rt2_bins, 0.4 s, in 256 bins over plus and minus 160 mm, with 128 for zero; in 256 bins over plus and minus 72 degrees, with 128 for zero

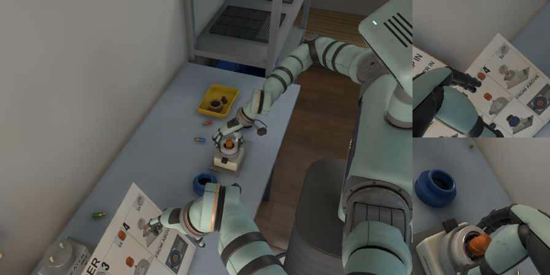R 435 -142 82, 0 0 -100, 92 39 0, 57, tips 12 3 105, 20 72 105, 5 72 105. L 382 326 308, 0 0 -100, -100 0 0, 81, tips 13 10 103, 18 -89 104, 3 -90 105. Base. Camera 168 637 990, 28 -63 -73, -93 -37 -4

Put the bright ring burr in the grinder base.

0 128 128 129 128 128 128 28 128 125 128 128 133 128 128 135 128 128 128 128 128 128 128 0 128 128 128 128 128 128 128 128 128 128 128 128
